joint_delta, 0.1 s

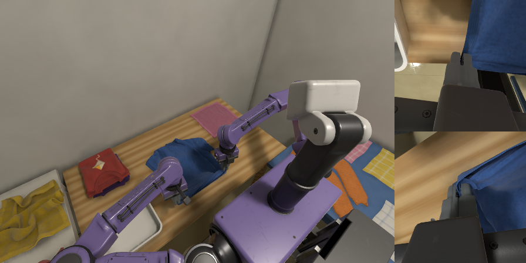R joints 119 42 66 133 -47 -86 -54, 326 -97 104, -8 2 -100, 31 95 0, 5. L joints 103 61 80 138 -47 -107 100, 326 171 105, -8 2 -100, -17 -99 0, 3. Torso joints 644. Base. Camera 22 302 865, 54 -42 -73, -60 -80 1

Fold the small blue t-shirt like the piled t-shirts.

R462501486500483523471499 L474490474495484513496503 B500500500
